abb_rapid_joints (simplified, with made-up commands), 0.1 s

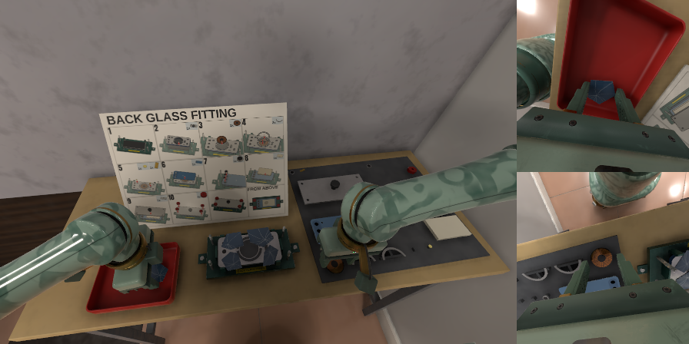R joints 94 52 -119 136 88 -83 113, 311 -205 43, 0 0 -100, 1 100 0, 50. L joints 36 47 -54 129 91 -124 23, 342 206 23, 4 0 -100, 99 10 4, 47. Torso joints 313. Base. Head -7 49. Camera 153 -9 547, 66 -8 -75, -12 -99 0
T_ROB_R: MoveAbsJ [94.0,51.7,-119.4,135.6,87.8,-82.7,113.3], v10, fine, tool0;
T_ROB_R: g_MoveTo 50.0;
T_ROB_L: MoveAbsJ [35.7,47.4,-54.1,129.2,91.4,-123.7,23.5], v10, fine, tool0;
T_ROB_L: g_MoveTo 46.7;
Set_torso [313.3];
Set_base [0.0,0.0,0.0];
Set_head [-6.8,48.6];

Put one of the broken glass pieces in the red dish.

T_ROB_L: MoveAbsJ [35.0,47.2,-54.1,128.8,90.3,-123.0,22.6], v40, fine, tool0;
T_ROB_L: g_MoveTo 57.7;
Set_base [0.2,-0.1,0.0];
